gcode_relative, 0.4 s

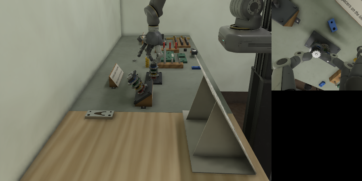R 508 -102 126, 0 0 -100, 56 -83 0, 26, tips 0 -26 158, 30 124 157, 0 23 160, -30 124 157. Base. Camera 411 1360 552, 13 -91 -38, -99 -13 -3

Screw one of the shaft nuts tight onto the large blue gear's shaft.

G91 G1 X0.8 Y1.2 Z0.7 A0.2 B-0.2 C47.4 S25.9
